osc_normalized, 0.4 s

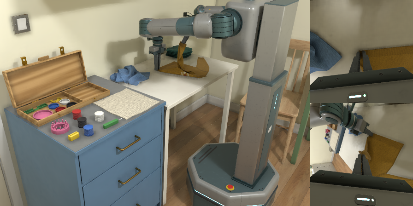R 537 -156 952, 0 71 -70, 24 -68 -69, 4. L 652 -14 774, 0 0 -100, 0 -100 0, 10. Base. Camera -596 1575 1548, 55 -69 -46, -78 -63 1

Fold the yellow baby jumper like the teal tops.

[0.000, 0.000, 0.000, 0.000, 0.000, 0.000, 0.99, -0.005, -0.023, -0.001, 0.005, -0.001, -0.001, 0.99, 0.000, 0.000, 0.000]
